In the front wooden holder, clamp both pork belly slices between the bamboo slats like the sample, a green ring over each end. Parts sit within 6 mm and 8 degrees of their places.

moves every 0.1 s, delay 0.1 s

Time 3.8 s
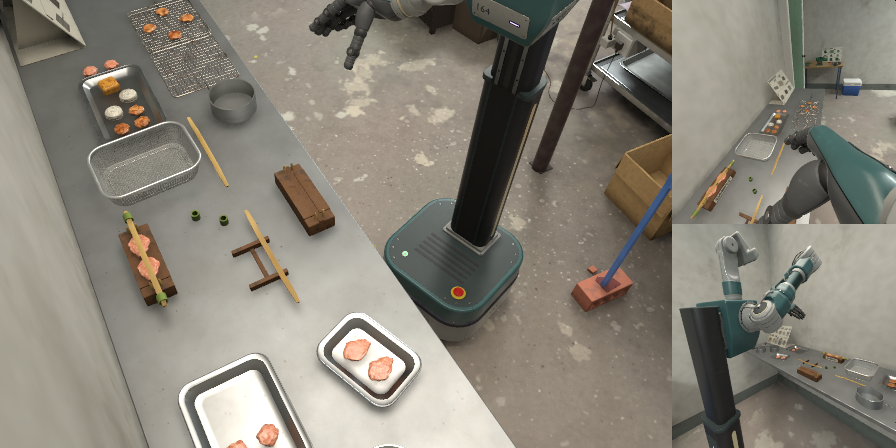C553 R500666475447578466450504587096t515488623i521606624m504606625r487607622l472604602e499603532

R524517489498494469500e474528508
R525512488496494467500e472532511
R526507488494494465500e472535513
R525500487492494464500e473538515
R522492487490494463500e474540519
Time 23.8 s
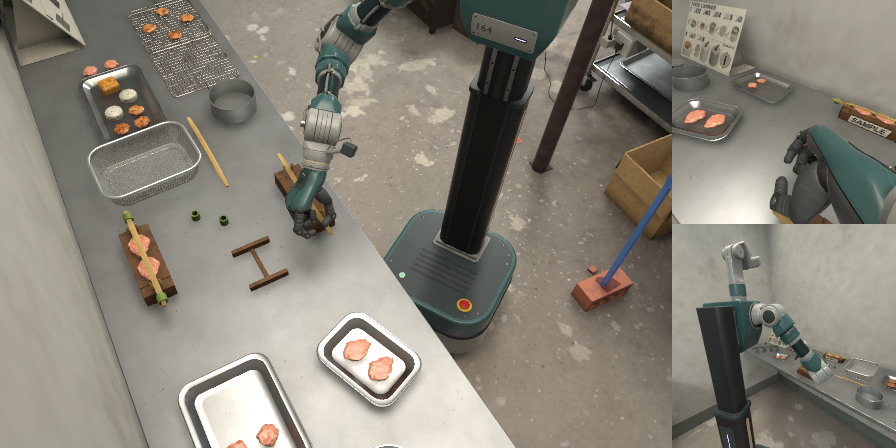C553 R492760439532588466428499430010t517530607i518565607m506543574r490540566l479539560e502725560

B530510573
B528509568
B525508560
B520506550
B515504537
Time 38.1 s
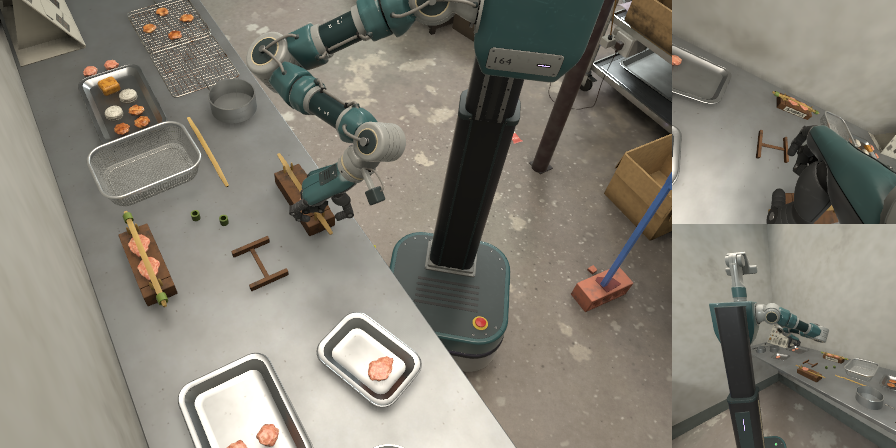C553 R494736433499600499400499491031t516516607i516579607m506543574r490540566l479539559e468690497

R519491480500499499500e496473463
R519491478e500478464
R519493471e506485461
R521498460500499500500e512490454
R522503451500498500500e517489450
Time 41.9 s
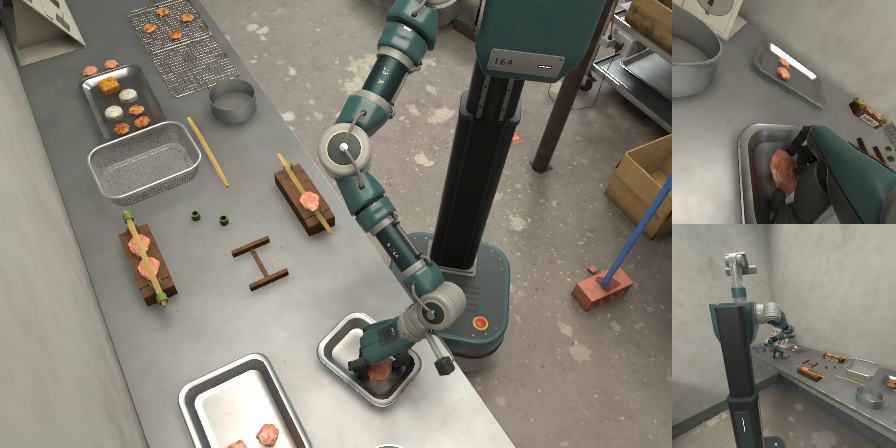C553 R520781375500600500402500483031t516516607i516579607m506543574r490540566l479539559e504699444

Rt501505499i501495500
hold
Rt501503500i500500501
Rt500502500i500498500m500500499r500500499l500500499
Rt500502500i500497499m500500497r500500497l500500497
Rt500503500i500496499
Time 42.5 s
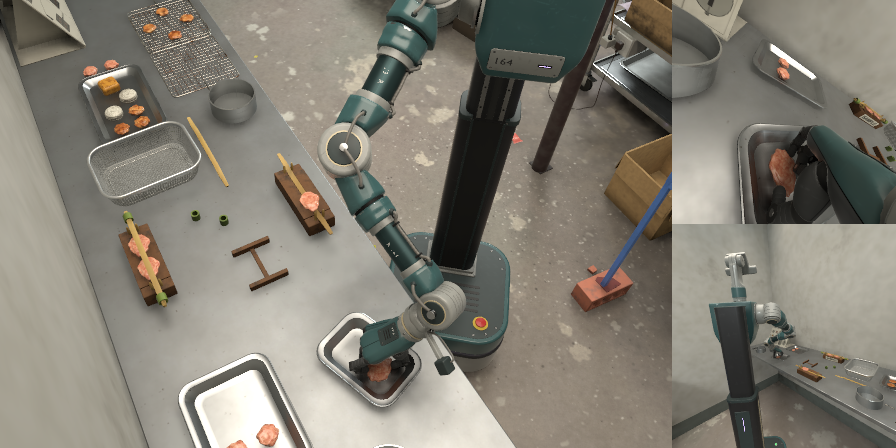C553 R520781375500600500402500483026t516519606i516576608m506543573r490540566l479539559e504699443

Rm500500497r500500497
Rm500500497r500500497l501501498
Rm500500497l501501498
Rt500503499m500500497r500500497l500501498
R501499501r500501498l500501498
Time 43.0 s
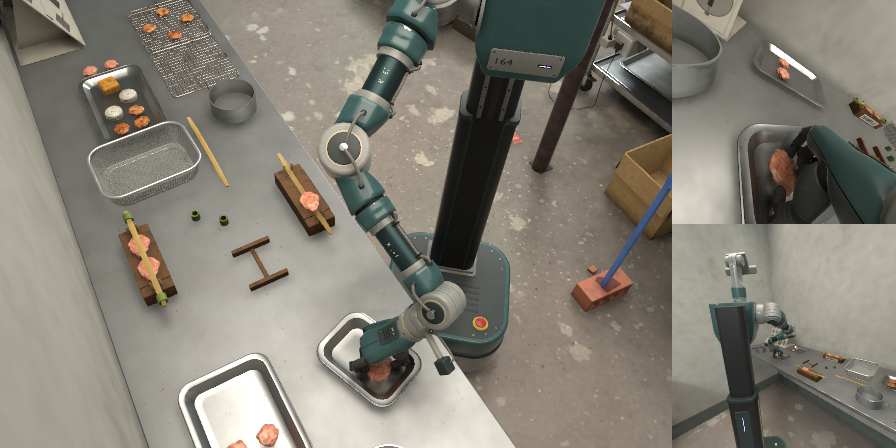C553 R519781375500600500402500483025t516519607i516575607m506544569r490540562l479540555e504699443

R501496501
R501492501
R501487500t500502500i500498499m500501499r499501499
R501482500
R501480501e493489498
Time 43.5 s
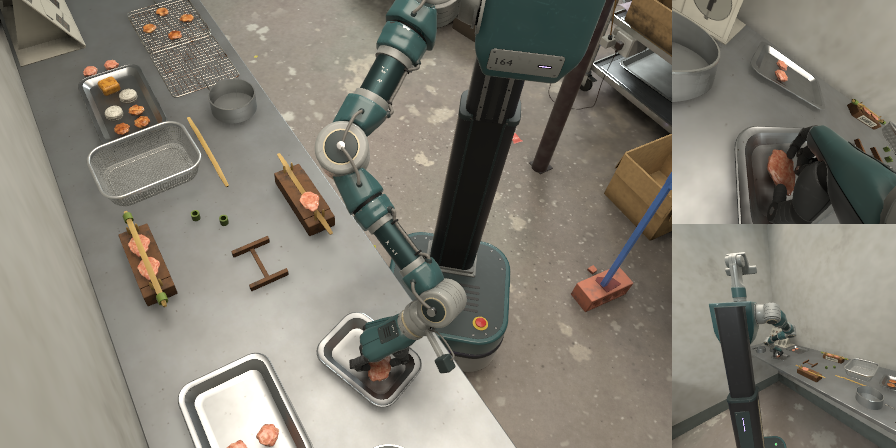C553 R519778375499600500402499483023t516521606i517573607m506544567r490541559l479541554e503698444

R501481501t500503500i500497500
R501488500
hold
Rt501503499
hold
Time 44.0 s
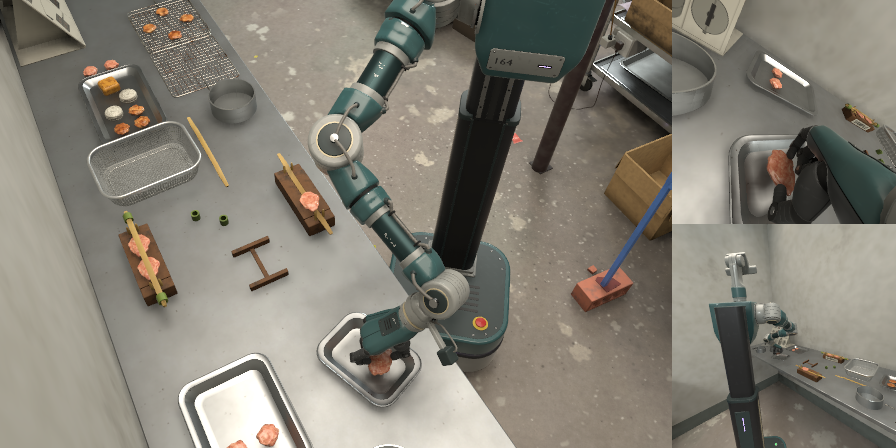C553 R519771375499600500402499483023t516521607i517573608m506544566r490542559l479541553e500694443

hold
Re501510506
Re504521511
R501500502e505525514
Re507525514
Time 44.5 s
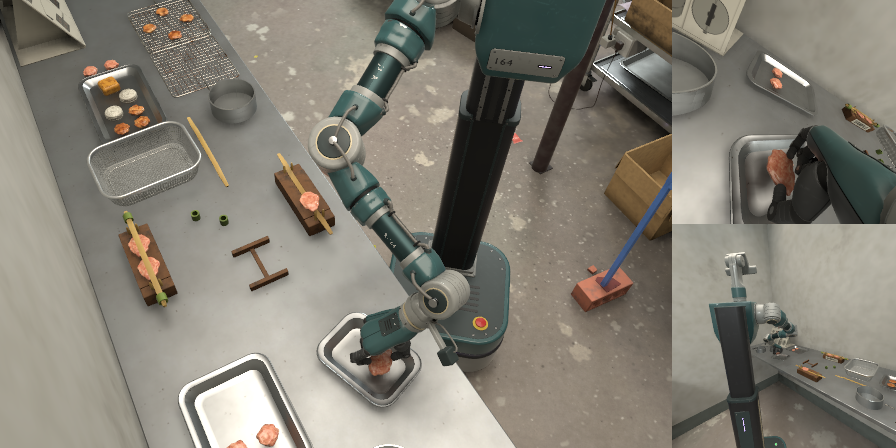C553 R520771375500600500402500483023t516521607i516573608m506544566r490542559l479541553e501699445

Re510525513
R501500501e512524513
Re513523513
Re515522512
Re517521512
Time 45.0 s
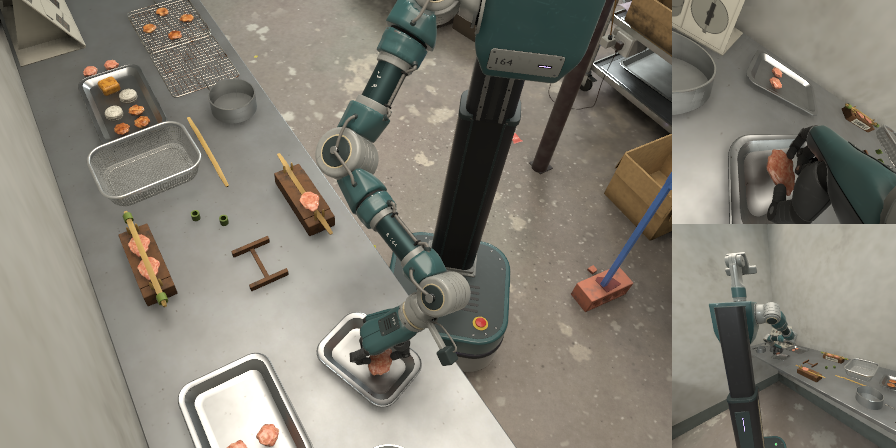C553 R520771375500600500402500482023t516521607i516573608m506544566r490542559l479541553e506711453

R501500501e518521511
Re520520511
R501500502e516514508
Re508505503
hold
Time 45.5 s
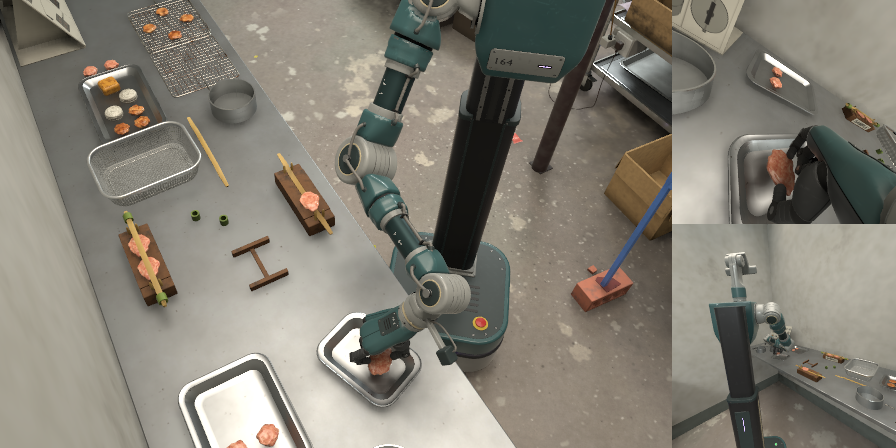C553 R520771375500600500402500482023t516521607i517573608m506544566r490542559l479541553e516722459

hold
hold
R500498504500496501500
R498498509500491500500
R494498514500487500500
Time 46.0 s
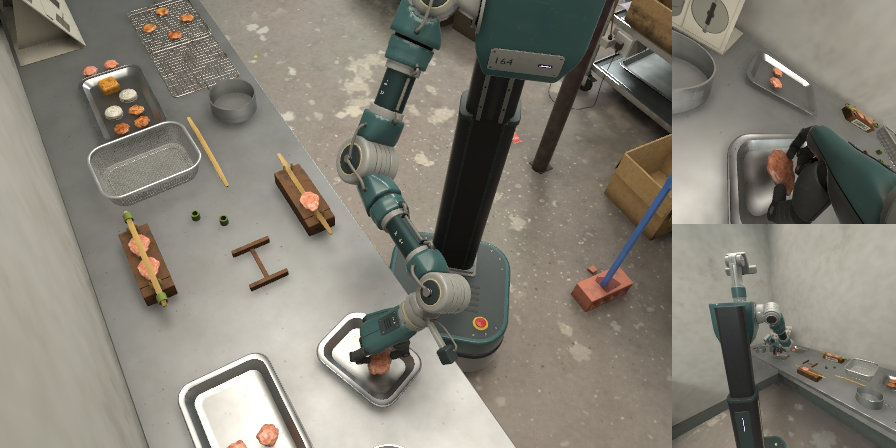C553 R519771375499600500402499480023t516521607i517573608m506544566r490542559l479541553e515722459

R493497517499484500500
R494497519500481500500
R494496520500480500500
R494496519500481500500
R493497519500481500500
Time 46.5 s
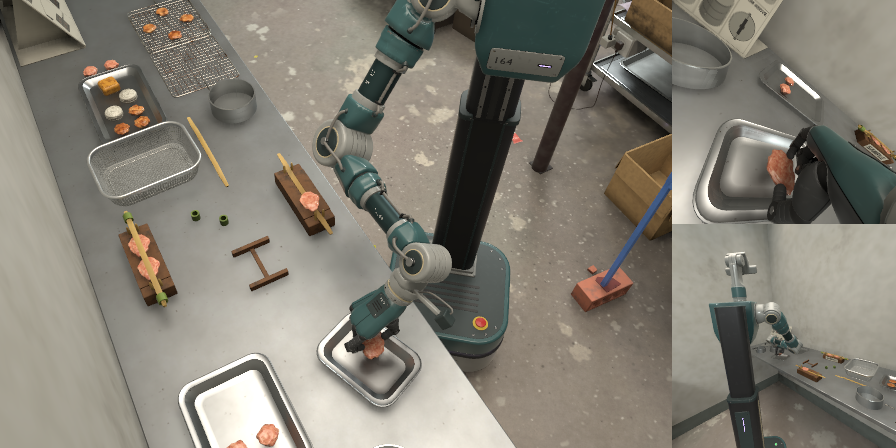C553 R515770385499600500414499449023t516521607i517573608m506544566r490542559l479541553e499721475

R493497519500481499500
R493497519500481499500e470485526
R494496519500481500500e471482525
R494497520500481500500e473480525
R494497520500481500500
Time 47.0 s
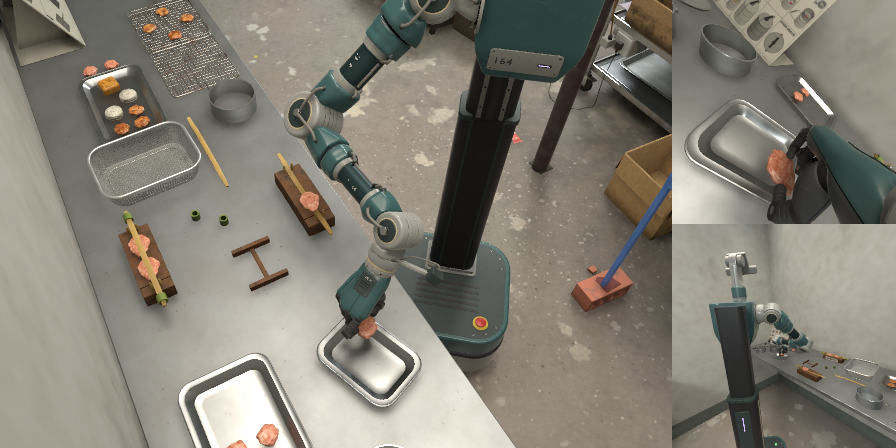C553 R512769395499600500438499422023t516521607i517573608m506544566r490542559l479541553e484714489

R493497519500480500500
R493496519500480499500
R493496519500481499500
R494496519499481500500
R494496519499481500500
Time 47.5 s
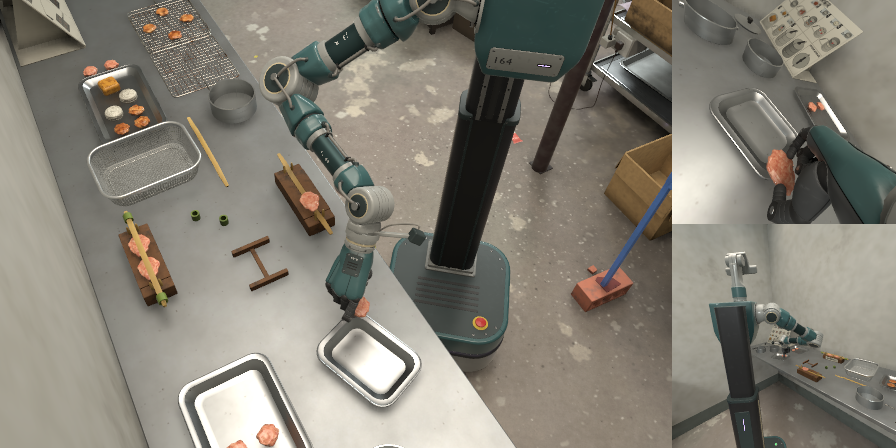C553 R508767405500600500466500406023t516521607i517573608m506544566r490542559l479541553e475704499

R494497520500481499500
R493497519500481500500
R493497519500481500500
R493496519500481500500
R494496520500480500500
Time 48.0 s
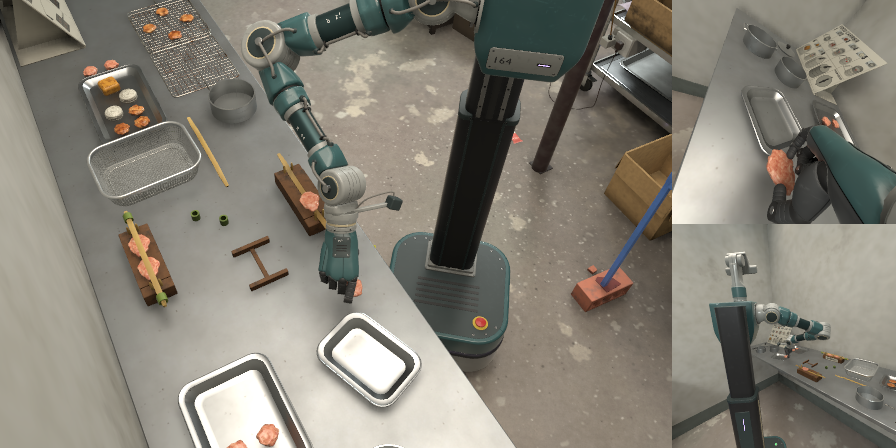C553 R504766415499600500501500400023t516521607i517573608m506544566r490542559l479541553e467689507

R494497520500480499500
R494497519500481499500t500503499i501496498
R493497519500481500500
R493497520500481501500
R493497519500481500500
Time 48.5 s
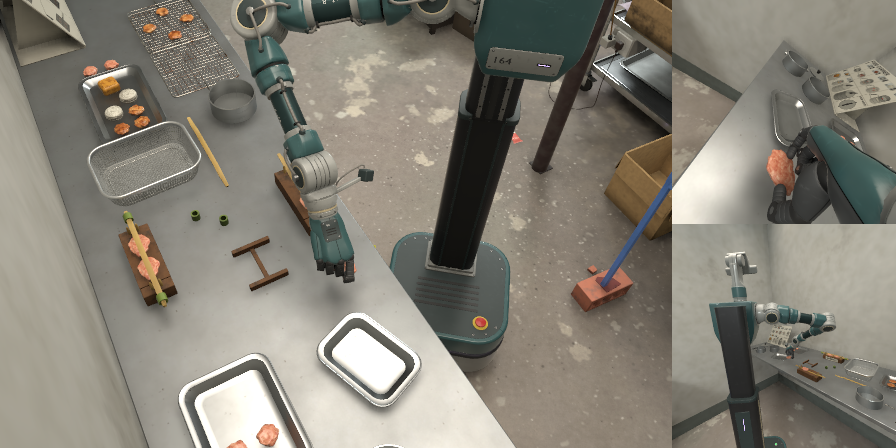C553 R500765425500600500536500407023t516521607i517572607m506544566r490542559l479541553e463674512

R494497519501481500500
R495497520501480500500
R495497520500480500500
R495497519500480500500
R495497519500480500500
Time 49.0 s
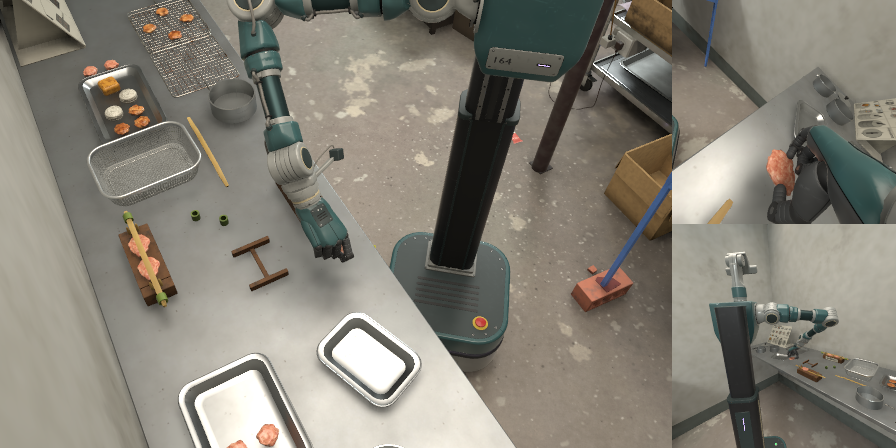C553 R496763436500600500569500427023t516521607i517572607m506544566r490542559l479541553e462666515

R495497519500480500500
R494497519500481500500
R494498520500481500500
R494498520500480500500
R494497519501480500500
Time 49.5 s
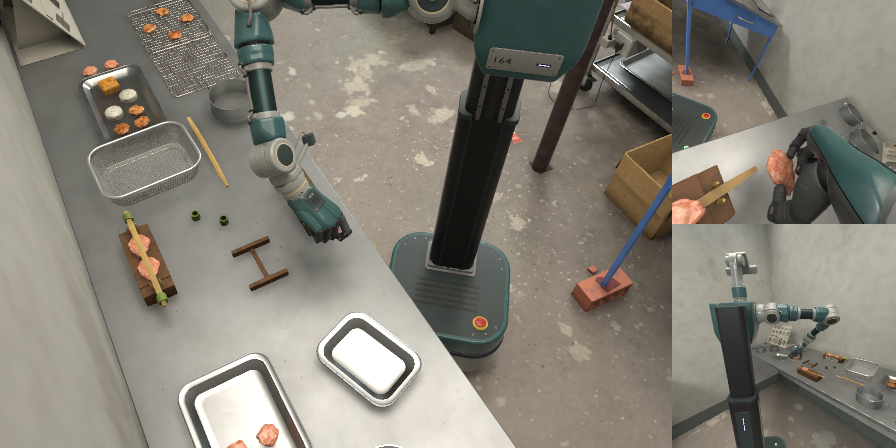C553 R493762445500600500588500453023t516521607i517572607m506544566r490542559l479541553e462664517

R494497519501481500500
R493498519500481500500
R494498520500480500500
R494498520501480500500
R494498520501481500500
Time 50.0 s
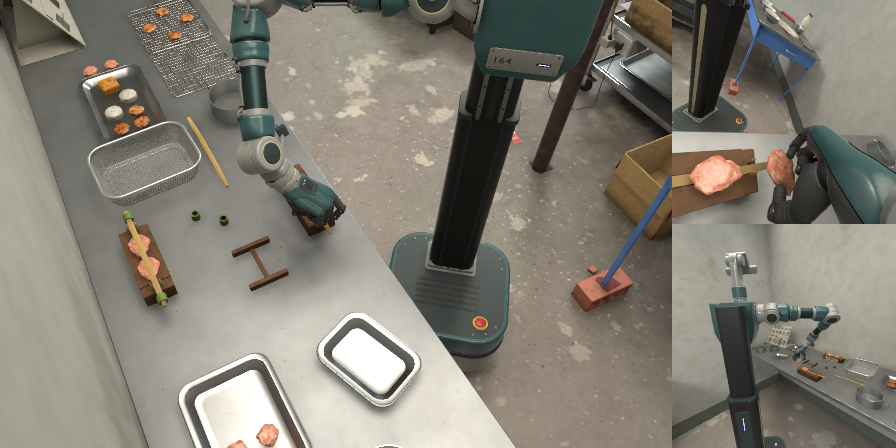C553 R489761455500600500599500488023t516521607i517572607m506544566r490542559l479541553e462662517

R494498519500481500500
R494498519500481501500
R494499520500481501500
R494499520501481500500
R494499520501481500500
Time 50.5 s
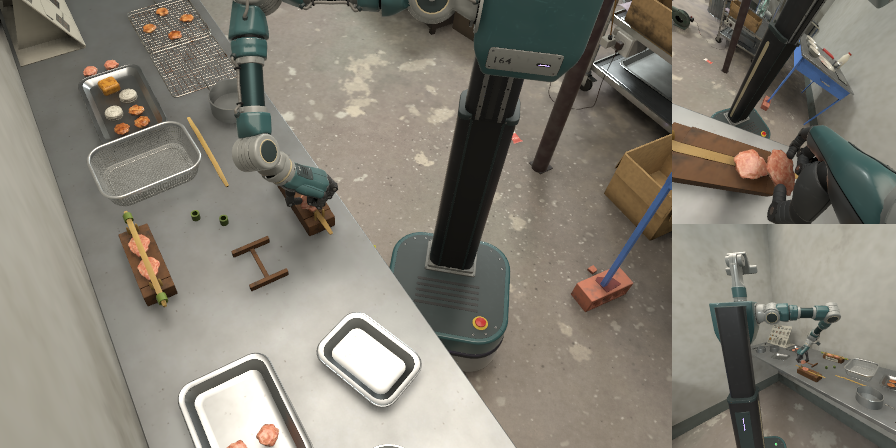C553 R485760465500600499597501523023t516521607i517572607m506544566r490542559l479541553e462661518

R493499520500480500500
R494499520500480500500
R494499519501481501500
R494500519501481501500
R494501520500481500500
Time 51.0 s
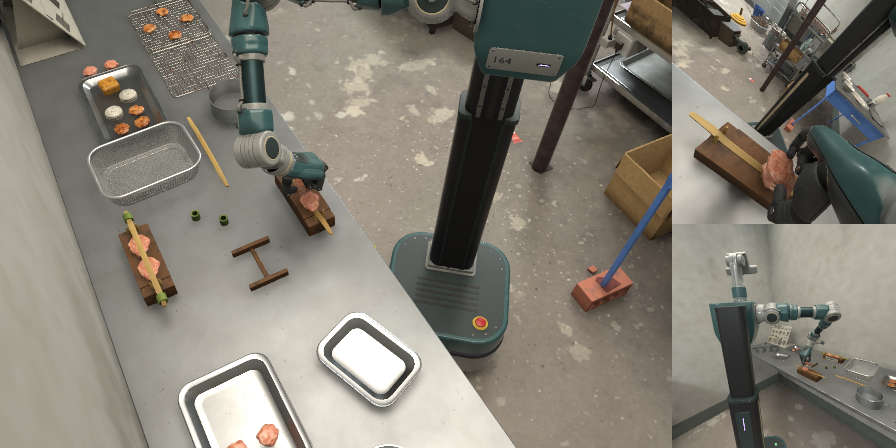C553 R480760477499600500581500559023t516521607i517572607m506544566r490542559l479541553e462659519

R494502520500481500500
R494503519500481500500
R495505517500482500500i500497499
R497506512500485501500
R499507508500489501500
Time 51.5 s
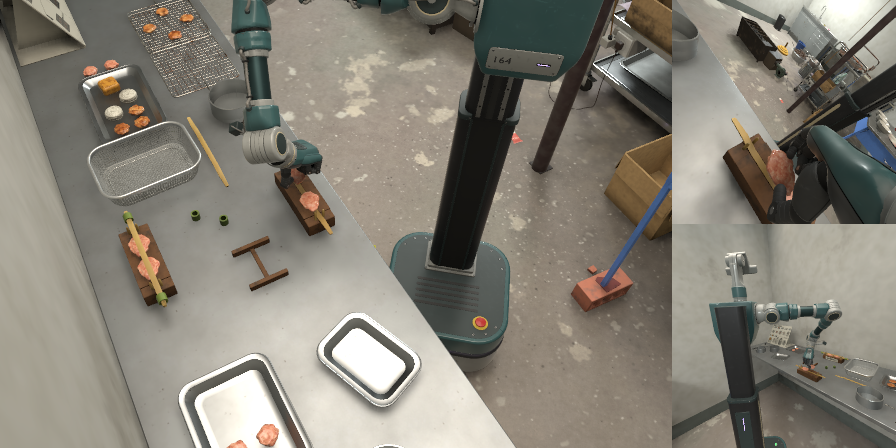C553 R477762486500600500556500583023t516521607i517573607m506544566r490542559l479541553e462658520

hold
hold
R501499500501500500500
hold
R501500500500500500500
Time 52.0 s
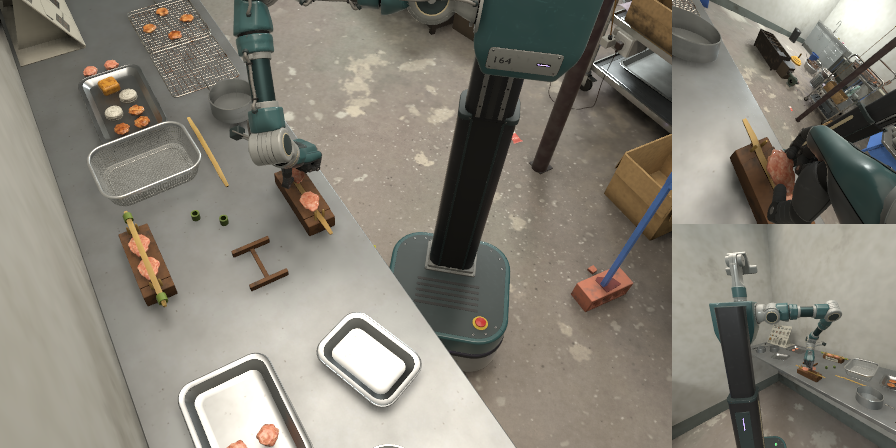C553 R476764488499600500550500587023t516521607i517573607m506544566r490542559l479541553e462659519

hold
R501505501500498500500
R501510502500497500500
R502513502500497500500
R502513501500497500500
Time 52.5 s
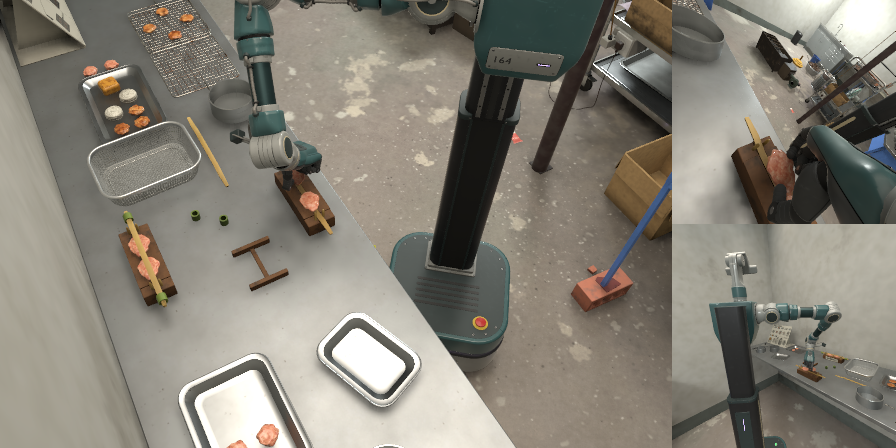C553 R476767488500600500548500588023t516521607i517573607m506544566r490542559l479541553e462662518

R501512501
R501510501
hold
R501501501
hold
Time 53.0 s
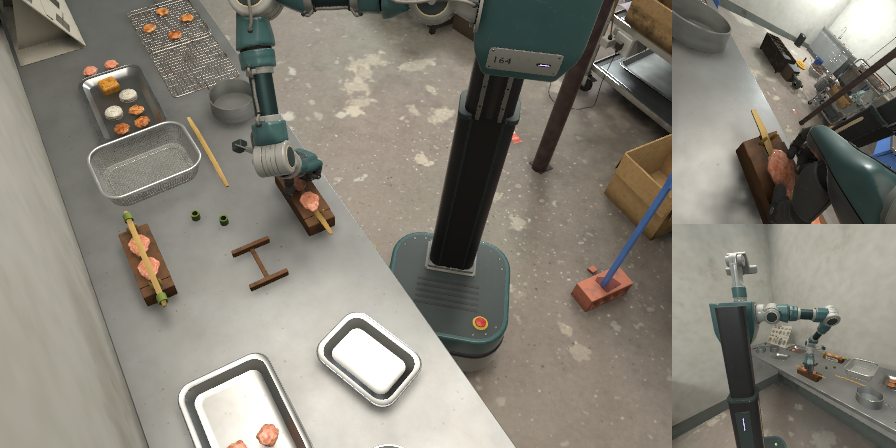C553 R476772488500600501546499589023t516521607i517573607m506544566r490542559l479541553e462665517

hold
Rt500502500i500499500
Rt501500500i500499500
Rt500499500i500501500
Rt500498500i500502500
